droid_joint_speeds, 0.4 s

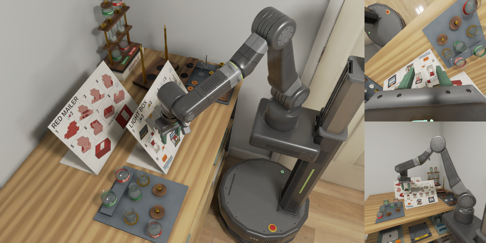R joints -54 36 73 -5 71 87, 444 389 254, 7 -5 -100, 52 85 0, 53. Torso joints 534. Base. Camera 162 1042 1165, 22 -61 -76, -94 -34 0

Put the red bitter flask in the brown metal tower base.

[-0.33, 0.38, -0.47, 0.07, 0.13, 0.45, 0.52, 0.000, 0.000, 0.000, 0.000]
